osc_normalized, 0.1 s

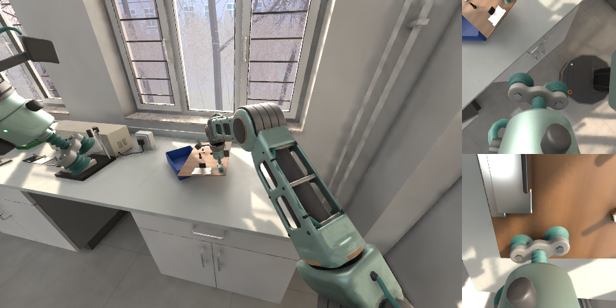R 665 -345 106, -6 -6 -100, 92 -39 -3, 0. L 443 29 417, 11 -48 -87, -97 15 -20, 40. Camera 126 -50 555, 71 -47 -52, -55 -83 0

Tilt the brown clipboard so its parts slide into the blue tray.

[0.007, 0.005, 0.052, -0.055, 0.048, -0.002, 1.00, 0.000, 0.000, 0.000, 0.000, 0.000, 0.000, -1.00]
